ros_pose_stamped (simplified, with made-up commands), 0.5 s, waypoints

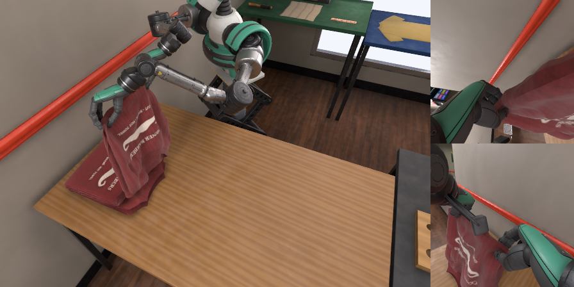R 501 233 1183, 37 31 -88, 86 -48 20, 4, tips 21 41 123, 25 60 126, 5 59 126, -13 53 122, -28 54 109. L 669 363 1181, 40 34 -86, -83 54 -17, 2, tips 16 -42 122, 24 -60 125, 3 -60 125, -13 -56 123, -27 -56 109. Base. Camera 657 1060 1746, -31 -60 -74, -87 49 -3
right_pose: {position: {x: 0.5012, y: 0.2334, z: 1.1829}, orientation: {x: -0.823, y: -0.510, z: -0.247, w: 0.034}}
right_gripper: {position: 0.0036}
right_thumb: {thumb_x: 0.0210, thumb_y: 0.0410, thumb_z: 0.1229}
right_index: {index_x: 0.0252, index_y: 0.0604, index_z: 0.1264}
right_middle: {middle_x: 0.0048, middle_y: 0.0588, middle_z: 0.1257}
right_ring: {ring_x: -0.0127, ring_y: 0.0526, ring_z: 0.1221}
right_little: {little_x: -0.0280, little_y: 0.0543, little_z: 0.1092}
left_pose: {position: {x: 0.6688, y: 0.3635, z: 1.1808}, orientation: {x: -0.479, y: 0.835, z: 0.049, w: 0.265}}
left_gripper: {position: 0.0025}
left_thumb: {thumb_x: 0.0164, thumb_y: -0.0424, thumb_z: 0.1221}
left_index: {index_x: 0.0237, index_y: -0.0596, index_z: 0.1253}
left_middle: {middle_x: 0.0033, middle_y: -0.0601, middle_z: 0.1253}
left_ring: {ring_x: -0.0131, ring_y: -0.0559, ring_z: 0.1228}
left_little: {little_x: -0.0272, little_y: -0.0558, little_z: 0.1091}
base: {forward: 0.0000, left: 0.0000, turn_left: 0.000}

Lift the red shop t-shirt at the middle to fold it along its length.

right_pose: {position: {x: 0.5021, y: 0.2339, z: 1.2191}, orientation: {x: -0.823, y: -0.511, z: -0.247, w: 0.034}}
right_gripper: {position: 0.0000}
right_thumb: {thumb_x: 0.0200, thumb_y: 0.0724, thumb_z: 0.1059}
right_index: {index_x: 0.0201, index_y: 0.0380, index_z: 0.1168}
right_middle: {middle_x: 0.0045, middle_y: 0.0487, middle_z: 0.1210}
right_ring: {ring_x: -0.0126, ring_y: 0.0519, ring_z: 0.1219}
right_little: {little_x: -0.0279, little_y: 0.0542, little_z: 0.1093}
left_pose: {position: {x: 0.6709, y: 0.3635, z: 1.2172}, orientation: {x: -0.480, y: 0.835, z: 0.049, w: 0.264}}
left_gripper: {position: 0.0000}
left_thumb: {thumb_x: 0.0193, thumb_y: -0.0699, thumb_z: 0.1076}
left_index: {index_x: 0.0200, index_y: -0.0409, index_z: 0.1176}
left_middle: {middle_x: 0.0041, middle_y: -0.0496, middle_z: 0.1209}
left_ring: {ring_x: -0.0128, ring_y: -0.0538, ring_z: 0.1221}
left_little: {little_x: -0.0272, little_y: -0.0558, little_z: 0.1092}
base: {forward: 0.0002, left: 0.0000, turn_left: 0.000}
